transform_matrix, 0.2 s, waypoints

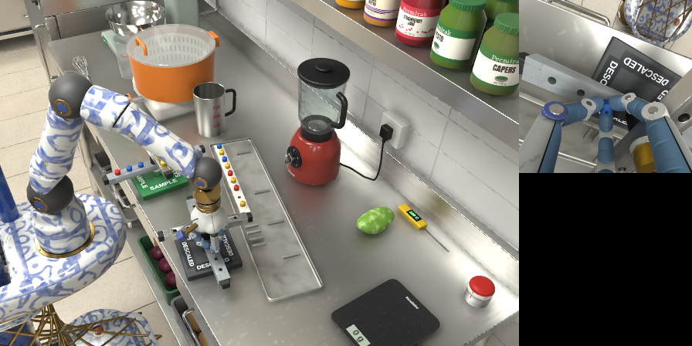R 375 -283 88, 3 2 -100, 18 98 2, 10, tips 0 -11 145, 11 7 145, -12 8 146. Base. Camera 27 -1113 1107, 38 65 -65, 87 -49 2
matrix: -0.983 0.183 0.027 0.375 0.183 0.983 0.020 -0.283 -0.022 0.024 -0.999 0.088; gripper: 0.010; thumb: 0.000 -0.011 0.145; index: 0.011 0.007 0.145; middle: -0.012 0.008 0.146
base: 0.000 0.000 0.000

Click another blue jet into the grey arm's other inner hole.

matrix: -0.983 0.183 0.023 0.376 0.184 0.983 0.025 -0.283 -0.018 0.029 -0.999 0.081; gripper: 0.033; thumb: 0.000 0.017 0.125; index: -0.024 -0.015 0.112; middle: 0.024 -0.014 0.112
